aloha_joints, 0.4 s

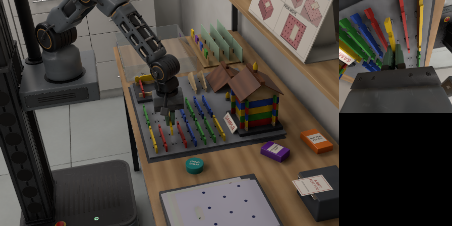R joints 48 44 91 0 44 -134, 398 -378 74, 1 0 -100, -100 8 -1, 5. Torso joints 471. Base. Camera 224 -1614 890, 12 84 -53, 98 -18 -7
[0.844, 0.766, 1.594, 0.009, 0.774, -2.341, 0.06, 0.471, 0.000, 0.000, 0.000]

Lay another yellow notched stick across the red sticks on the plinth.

[0.718, 0.603, 1.874, 0.004, 0.658, -1.744, 0.00, 0.471, 0.000, 0.000, 0.000]
